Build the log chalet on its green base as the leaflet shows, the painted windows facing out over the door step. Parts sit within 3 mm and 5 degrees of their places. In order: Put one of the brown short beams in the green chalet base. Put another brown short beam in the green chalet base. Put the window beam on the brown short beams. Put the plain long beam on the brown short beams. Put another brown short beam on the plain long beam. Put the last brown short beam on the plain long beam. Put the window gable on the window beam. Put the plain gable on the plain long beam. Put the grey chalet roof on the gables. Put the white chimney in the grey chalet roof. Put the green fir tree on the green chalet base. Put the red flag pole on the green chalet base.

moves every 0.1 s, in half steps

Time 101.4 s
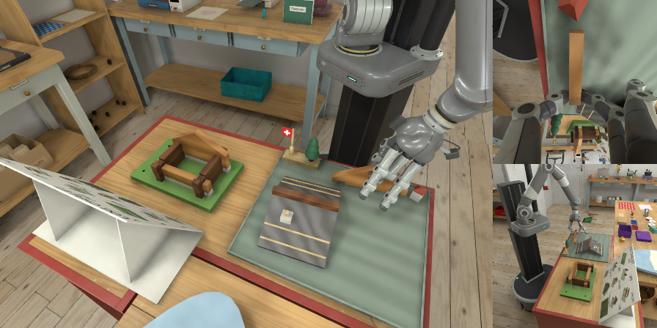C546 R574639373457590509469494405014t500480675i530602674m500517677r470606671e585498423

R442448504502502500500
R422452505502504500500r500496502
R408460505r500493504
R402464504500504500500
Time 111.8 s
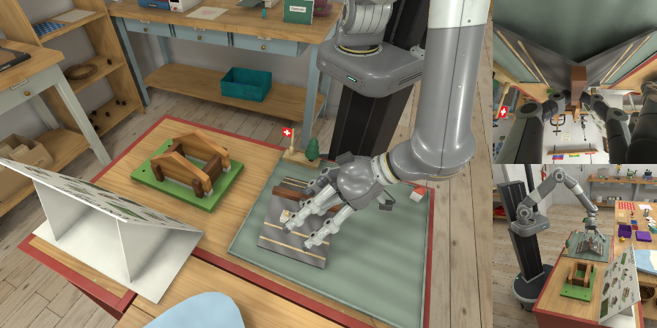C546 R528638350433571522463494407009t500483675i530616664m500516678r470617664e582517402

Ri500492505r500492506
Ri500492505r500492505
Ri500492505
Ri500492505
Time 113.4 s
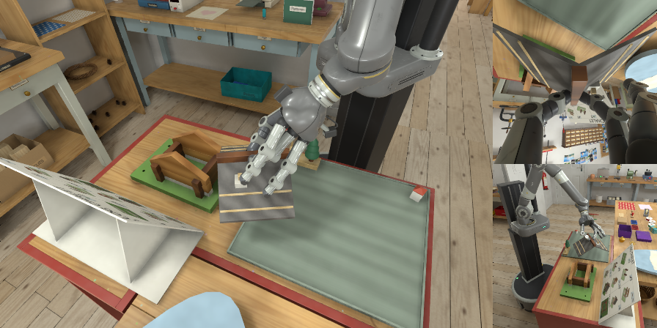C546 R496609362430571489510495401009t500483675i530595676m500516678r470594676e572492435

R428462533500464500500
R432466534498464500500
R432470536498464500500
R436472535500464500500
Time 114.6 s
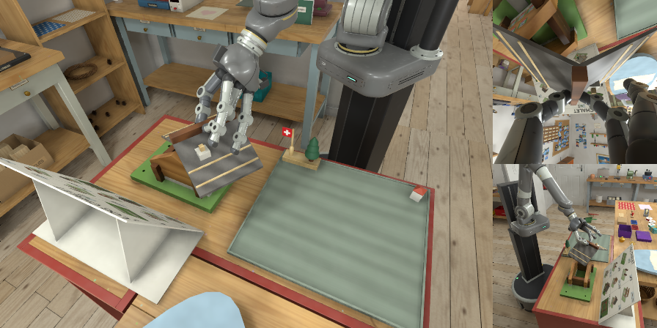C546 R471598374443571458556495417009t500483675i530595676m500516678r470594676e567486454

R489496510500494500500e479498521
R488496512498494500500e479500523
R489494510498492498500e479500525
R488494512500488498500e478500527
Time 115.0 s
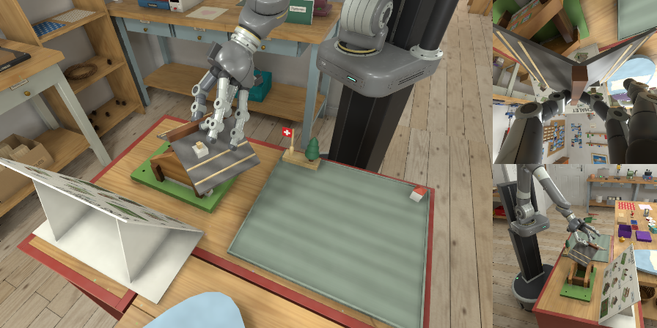C546 R468598376446571455560494420009t500483675i530595676m500516678r470594676e562485458

R482494515500488500500
R484498514500490500500
R485496510498490500500e488502514
R486494512498488500500
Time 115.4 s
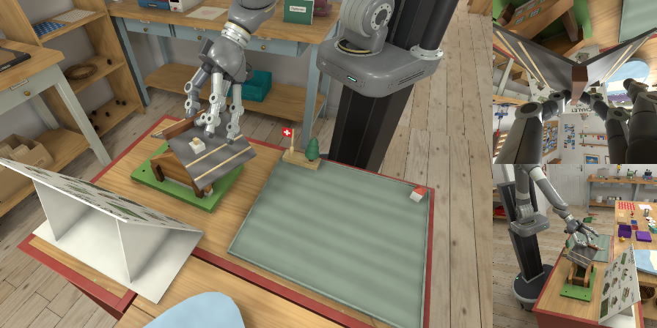C546 R465597379450571451566494425009t500483675i530595676m500516678r470594676e558486463

R482494515498486500500
R471498524500482500500
R459504536500472500500
R453518549500464500500
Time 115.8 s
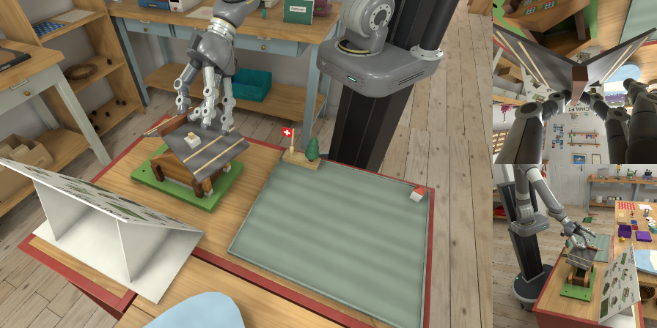C546 R459597384458571443577495436009t500483675i530595676m500516678r470594676e554487464

R453536553498464500500
R465556539498474500500
R481568523500486500500
R493562509500494500500
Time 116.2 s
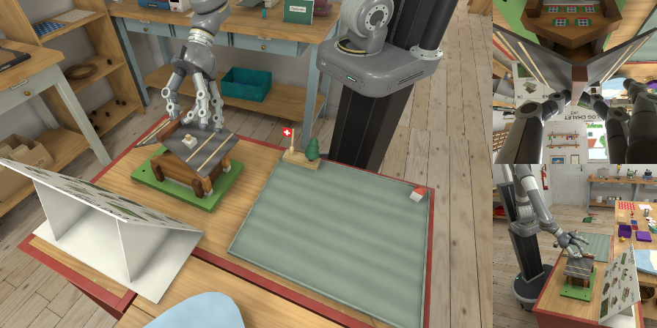C546 R452608392470571436588494453009t500483675i530595676m500516678r470594676e539492466

R499548504
R500528502
R502510500
hold
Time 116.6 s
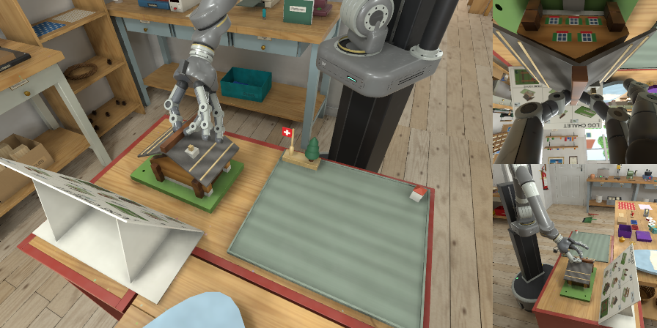C546 R452615393471570435588494453009t500483675i530595676m500516678r470594676e534495465

hold
hold
R500502500500498500500
R498504500500496498500
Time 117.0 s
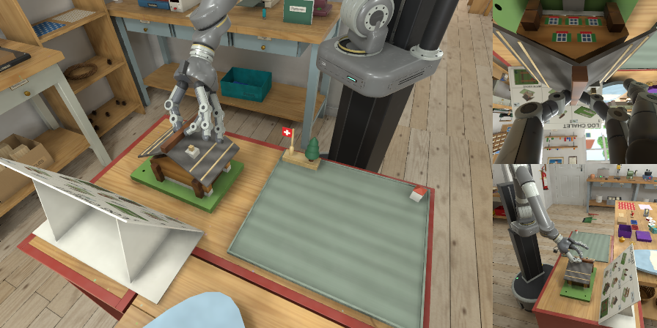C546 R452616392471571435589494454009t500483675i530595676m500516678r470594676e534495465

R496506501500496498500
R496506501
R498506500500498500500
R500508500
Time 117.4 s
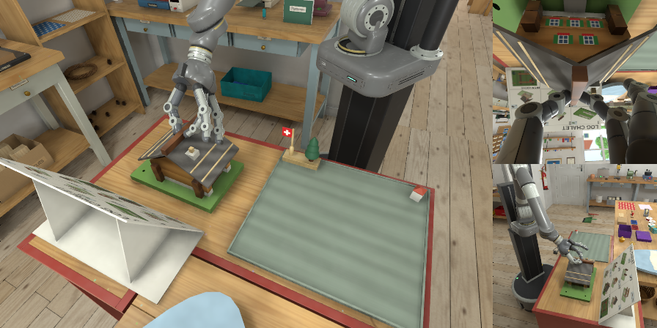C546 R451617392473571435590493456009t500483675i530595676m500516678r470594676e532497465

R500510500
R500508500
R500508500
R500510502e491504507
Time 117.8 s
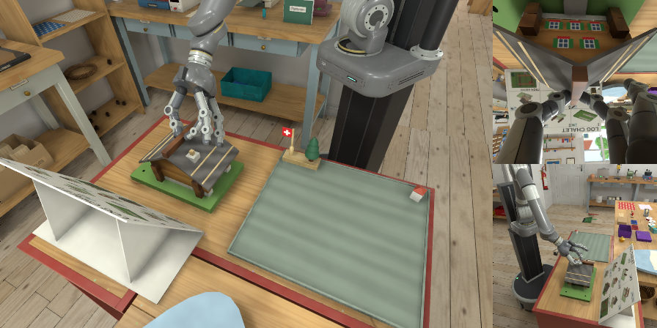C546 R451620392473571435590494456009t500483675i530595676m500516678r470594676e531498465

R500510502
R500508502
R502504498
hold
hold
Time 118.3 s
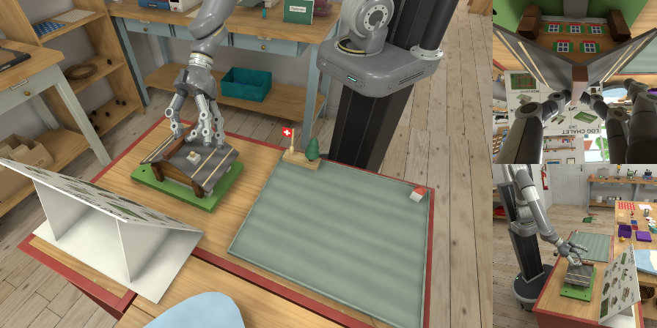C546 R451621392473571435590493456009t500483675i530595676m500516678r470594676e529498466

Rt500510496m500483493
Rt500499500m500499500
Rt500498500m500501500
Rt500498500m500502500
R500502500t500497500m500503500
Rt500492500i500509496m500508500r500509496
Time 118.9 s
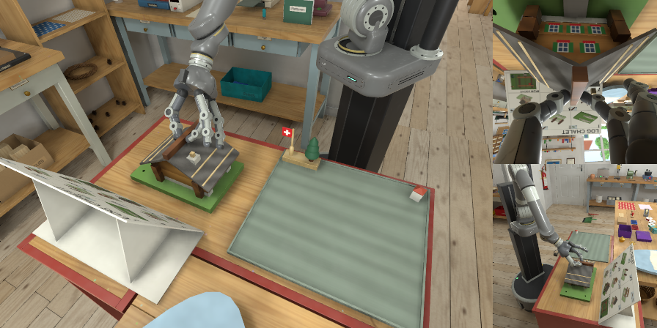C546 R451621392473571435590493456017t500479676i530595676m500520678r470594676e529498466

Rt500489500i500519490m500510500r500519490
Ri500520488r500520489
Ri500516489m500504500r500516489
Ri500512491r500511491
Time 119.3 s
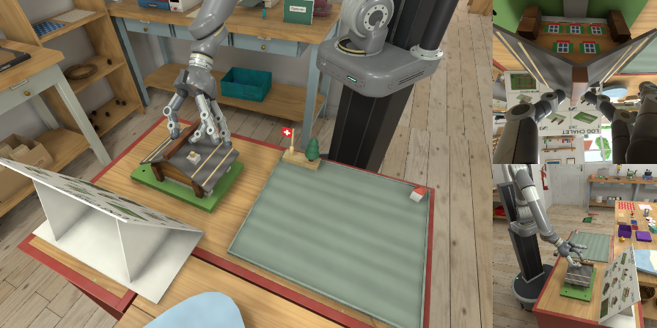C546 R451621392473571435590493456035t500470676i530617663m500528678r470616664e529498466

Ri500509493r500505496
Rr500506495
hold
Ri500501499r500505496
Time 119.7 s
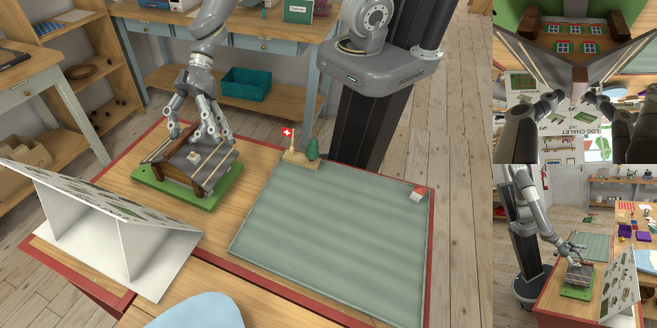C546 R451621392473571435590493456036t500469676i530624658m500528678r470620662e529498466

Ri500501499r500505496
R500490500r500504496
R502474500r500502498
R516462498r500503497
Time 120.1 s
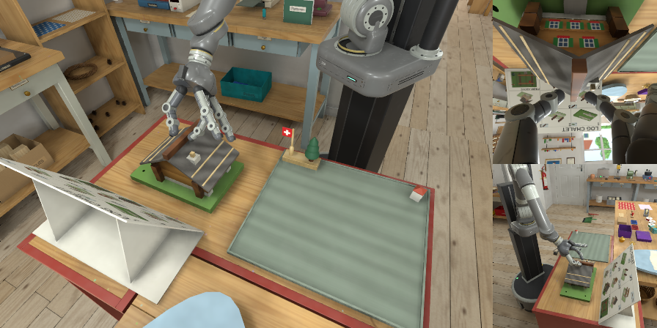C546 R451618392473571435590493456036t500469676i530624657m500528678r470621660e531497466

R539458492502502498500
R563462487504504497500
R585470484506506497500r500504496
R596480482506506497500
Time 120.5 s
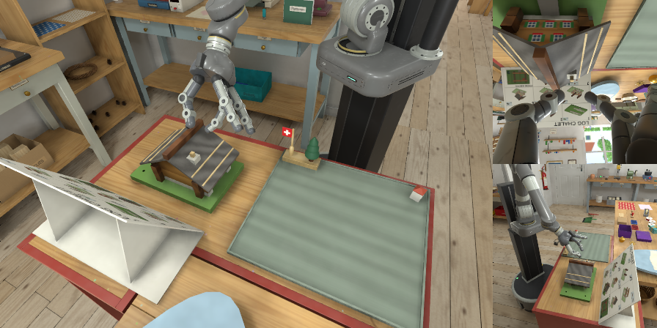C546 R467610390472573438588493453036t500469676i530625657m500528678r470622659e544490466

R600486481508506497500
R600492481508508497500r500503497
R602496479506506497500
R602500481505506495500r500503497
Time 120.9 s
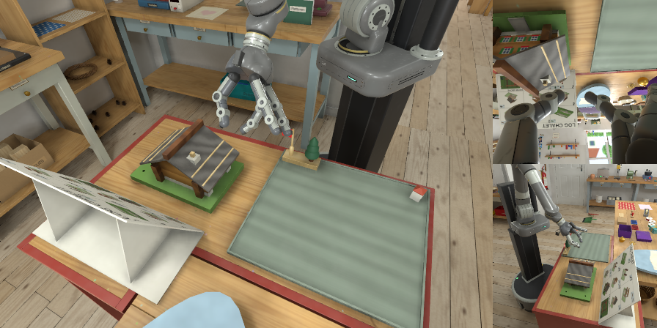C546 R489608385470576442585494448036t500469676i530625657m500528678r470621660e562484466

R600502481505506495500
R600504481506506497500
R600508481506506497500
R583508484505504495500r500503497
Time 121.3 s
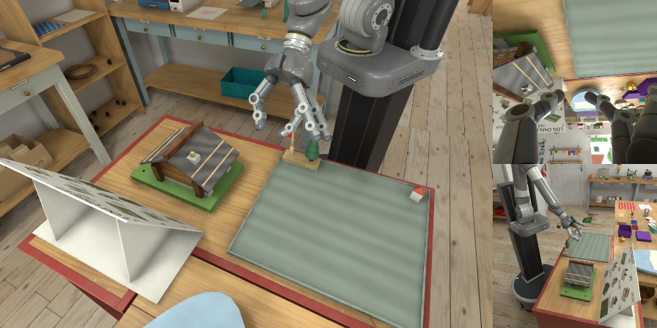C546 R511609381469579447582494443036t500469676i530625657m500528678r470621660e575482469

R551506491504502497500
R528506496
R522506497502500498500r500503497
R521504495502500498500
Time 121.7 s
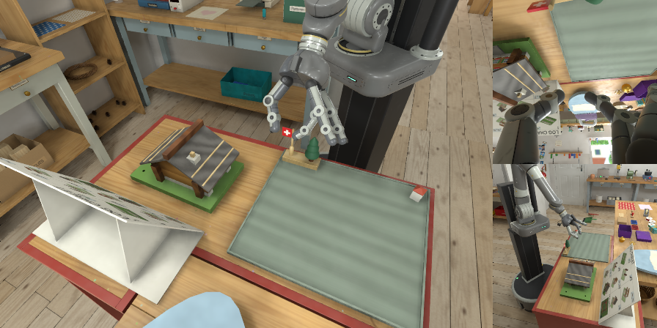C546 R518610380469580449581494442036t500469676i530625657m500528678r470619662e579482469

R521502495502502498500r500503497
R522502497r500503497
R522502497r500506494
R521502495502502500500r500507494e516500498
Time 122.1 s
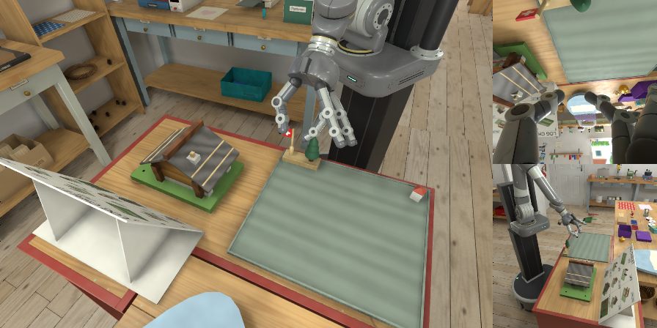C546 R522610379469580449581494441036t500469676i530625657m500528678r470618663e580482470

R523502495e521500493
R528504496502502498500r500505496e527500490
R536504495502502498500r500502498e533502489
R536506495504502497500r500501499e535502489
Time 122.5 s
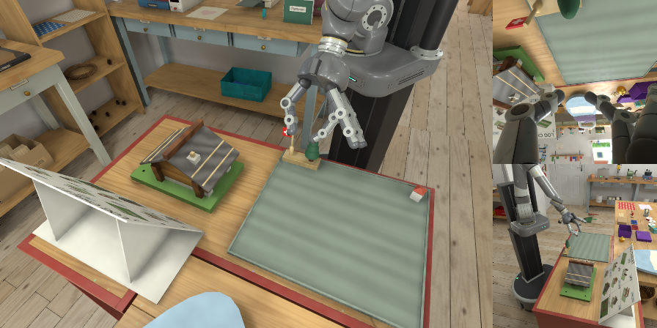C546 R528611378469581451580494440036t500469676i530625657m500528678r470624658e585482468

R532506495e531504489
R527504494502502498500e529504492
R529504494e531504491
R539504492502502500500e547506487
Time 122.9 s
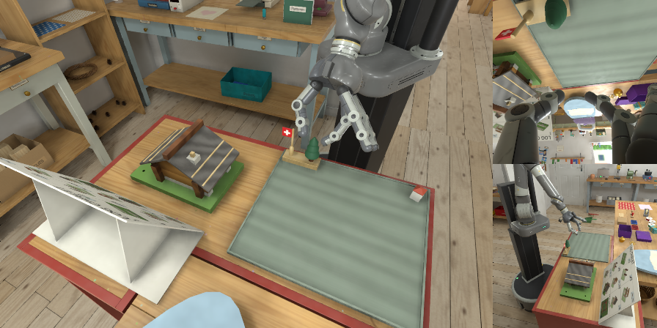C546 R535612377469582452579494439036t500469676i530625657m500528678r470625657e592483466

R567510488504504497500e578514483
R577512487504506497500e585518484
R547508491e549512493
R510502499502500498500
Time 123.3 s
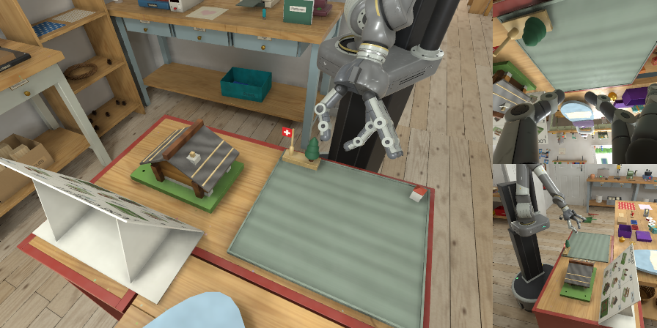C546 R547614375468583455577495436036t500469676i530625657m500528678r470625657e608486463

hold
hold
hold
R509500493500492500500
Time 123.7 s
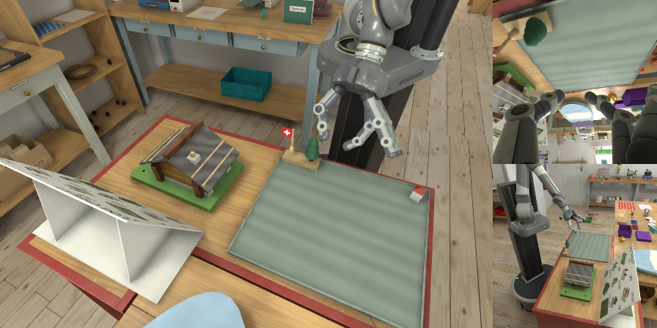C546 R546614375469584455577494437036t500469676i530625657m500528678r470625657e607486463

R520500487498484500500
R530500482498476500500
R538500480500470500500
R541500478498466500500
